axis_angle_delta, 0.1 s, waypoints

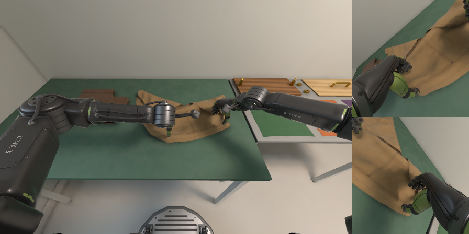R 539 -214 816, 0 -1 -100, 91 42 0, 57, tips 15 11 124, 21 82 126, 4 83 125, -13 83 122, -28 86 109. L 475 34 820, 1 1 -100, -99 -13 -1, 63, tips 15 -7 124, 21 -86 125, 4 -86 125, -13 -87 122, -28 -88 109. Base. Head 0 48. Camera 102 -1 1307, 67 0 -75, 0 -100 0

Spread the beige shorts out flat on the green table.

right position: 0.0 0.0 -1.2; rotation: 0.56 -0.80 -0.23 0.1; gripper: 5.7; thumb: 0.0 0.0 0.0; index: 0.0 0.0 0.0; middle: 0.0 0.0 0.0; ring: 0.0 0.0 0.0; little: 0.0 0.0 0.0
left position: 0.1 -0.1 -1.2; rotation: -0.49 -0.76 0.43 0.1; gripper: 6.3; thumb: 0.0 0.1 0.0; index: 0.0 0.0 0.0; middle: 0.0 0.0 0.0; ring: 0.0 0.0 0.0
base: 0.0 0.0 0.0
head: 0.5 -0.1
